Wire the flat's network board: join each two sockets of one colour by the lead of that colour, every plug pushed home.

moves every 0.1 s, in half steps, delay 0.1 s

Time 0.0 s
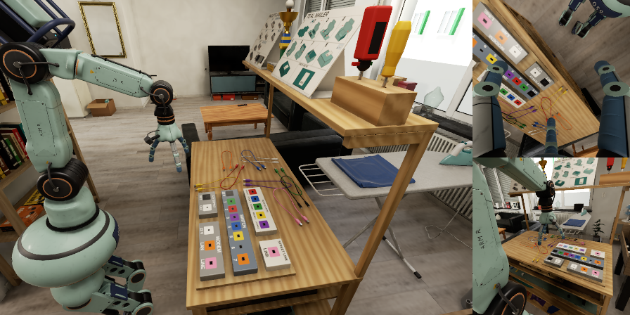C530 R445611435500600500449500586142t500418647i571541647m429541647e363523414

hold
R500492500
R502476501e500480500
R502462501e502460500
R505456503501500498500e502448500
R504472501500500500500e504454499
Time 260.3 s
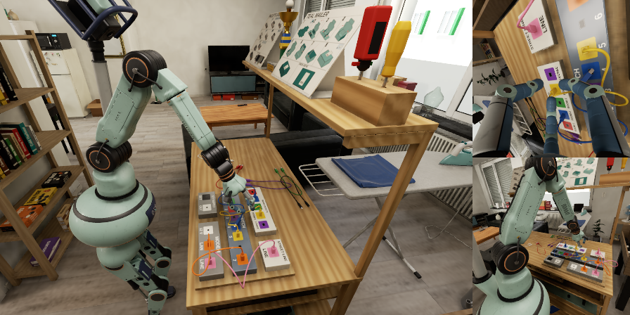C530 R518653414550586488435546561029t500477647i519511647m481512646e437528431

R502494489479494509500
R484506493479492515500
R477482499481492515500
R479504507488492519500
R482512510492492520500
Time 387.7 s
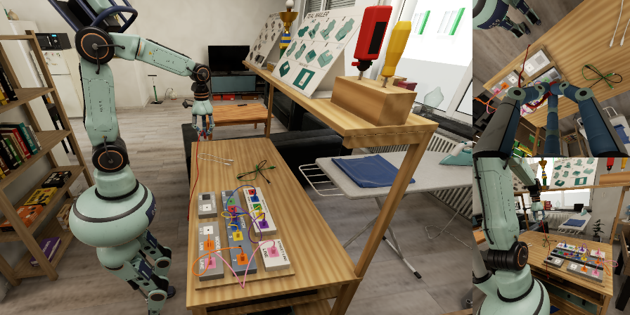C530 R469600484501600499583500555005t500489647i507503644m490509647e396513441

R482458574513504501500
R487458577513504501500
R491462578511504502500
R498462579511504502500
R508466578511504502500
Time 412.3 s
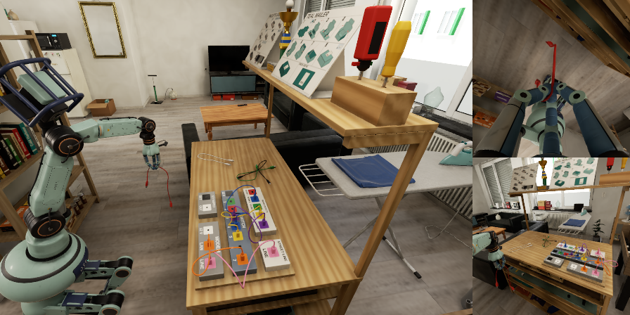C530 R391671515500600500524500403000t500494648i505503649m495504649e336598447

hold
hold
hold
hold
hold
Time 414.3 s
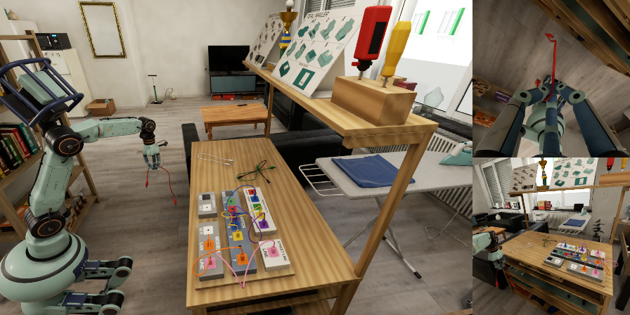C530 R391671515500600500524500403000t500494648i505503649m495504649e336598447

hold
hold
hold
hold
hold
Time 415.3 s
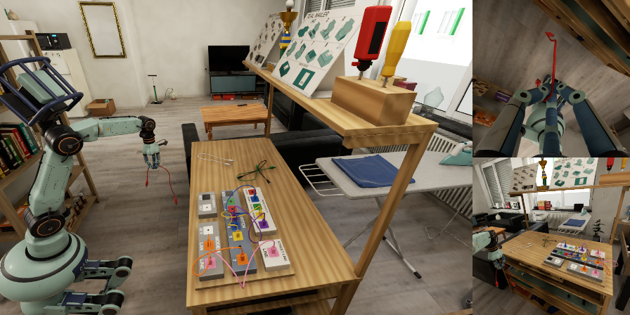C530 R391668515500600500524500403000t500494648i505503649m495504649e336595447

R498458500e493464504
R498450500e493460504
R500444500e493458504
R500452500e493458504
R500456500e493458506
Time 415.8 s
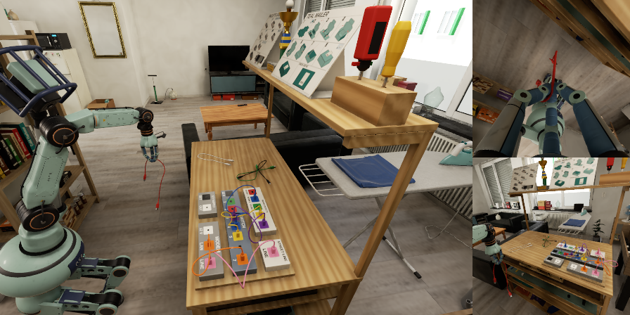C530 R390655515500600500524500403000t500494648i505503649m495504649e334585448

R500458500e495458505
R502462500e495458503
R502462500e495458505
R500460500e495458503
R500460500e497458503
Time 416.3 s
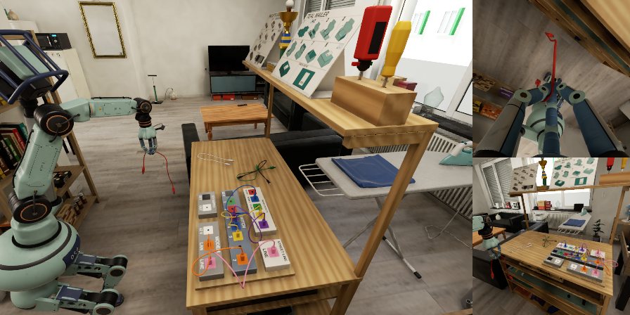C530 R391644515500600500524500403000t500494648i505503649m495504649e333573450

R500458500e497460503
R502458501e497460503
R502460501e499460502
R502460500e499458502
R500460500e498458500
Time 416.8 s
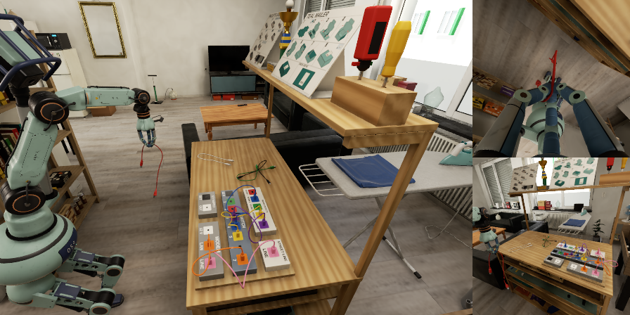C530 R391633516500600500524500403000t500494648i505503649m495504649e332562450

R500458500e498460500
R500458500e498460500
R502458500e500460500
R502456500e500458500
R502458500e500458500
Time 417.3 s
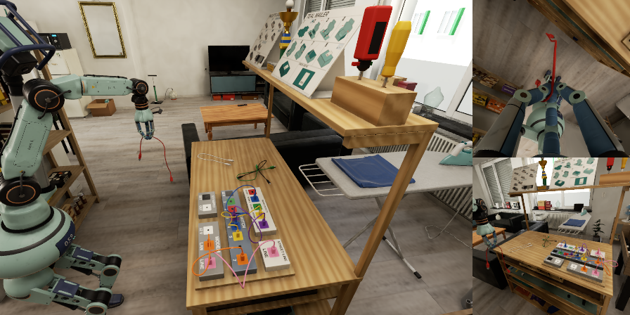C530 R391621515500600500524500403000t500494648i505503649m495504649e332551451

R500458500e500456500
R500458502e500454500
R500458502e500452500
R500454500e500450500
R500454500e500448500
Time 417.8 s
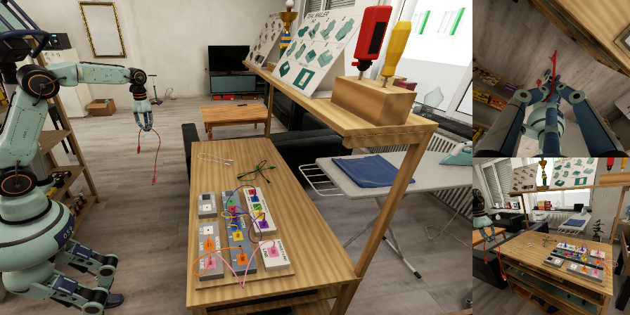C530 R391610516501600500524500403000t500494648i505503649m495504649e332538451

R500456500e500448500
R502460500e500448500
R502466500e500448502
R500474500e500448502
R498484500e500464502
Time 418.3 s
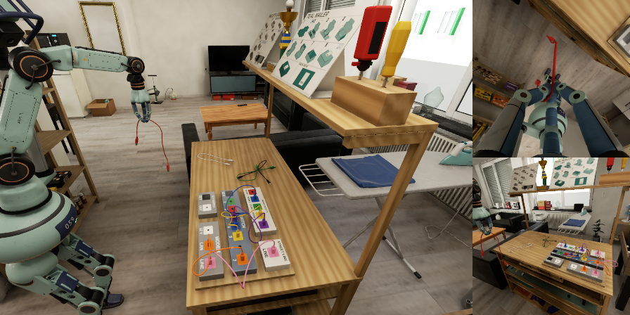C530 R391599515501600500524500403000t500494648i505503649m495504649e332524451

R498494500e500482500
hold
hold
hold
hold
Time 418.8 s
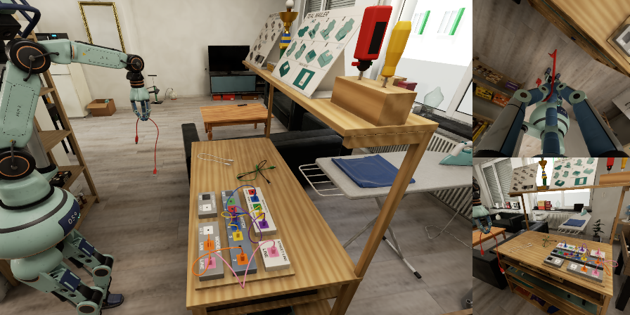C530 R391598515500600500524500403000t500494648i505503649m495504649e332522452

hold
hold
hold
hold
R500500500
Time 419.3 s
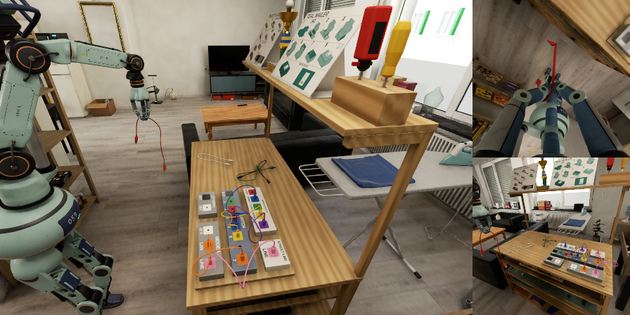C530 R391598515500600500524500403000t500494648i505503649m495504649e332522452

hold
R500498500
hold
hold
hold
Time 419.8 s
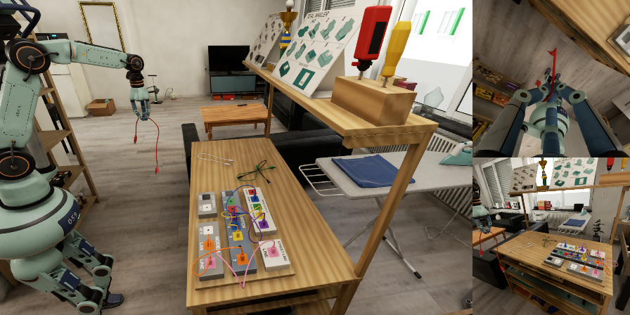C530 R391598515500600500524500403000t500494648i505503649m495504649e332522451

hold
hold
hold
hold
hold
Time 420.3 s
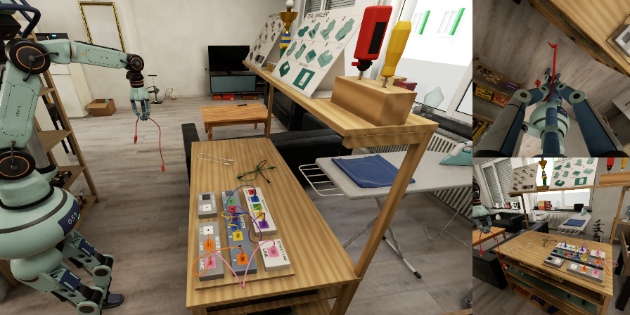C530 R391598515500600500524500403000t500494648i505503649m495504649e332522451

hold
hold
hold
hold
hold
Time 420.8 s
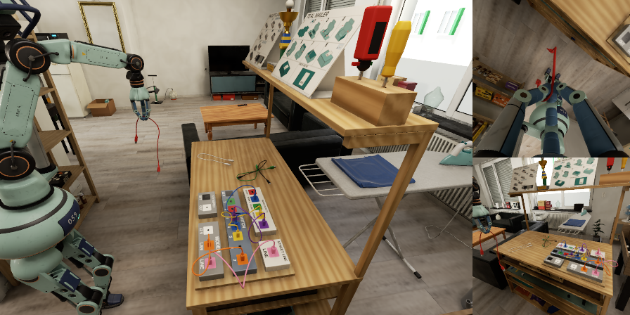C530 R391598515500600500524500403000t500494648i505503649m495504649e332522451

hold
hold
B505500500
B515500500
B526500500
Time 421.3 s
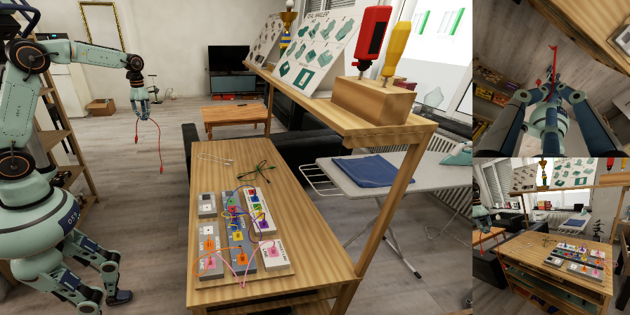C530 R392597516501600500524500403000t500494648i505503649m495504649e335522452

B537500500
B546500500
B553500499
B559500499
B563500500
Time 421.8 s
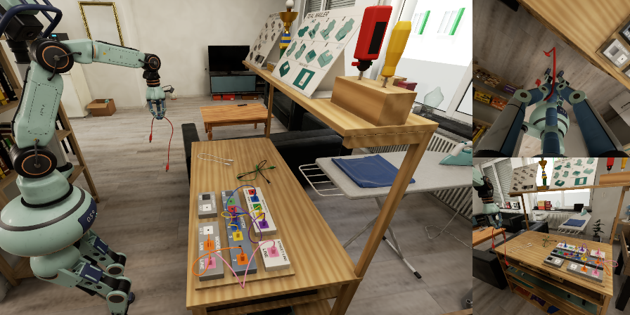C530 R415598519501600500524500403000t500494648i505503649m495504649e360522456

B566500500
B567500500
B565500499
B560500499
B555500500
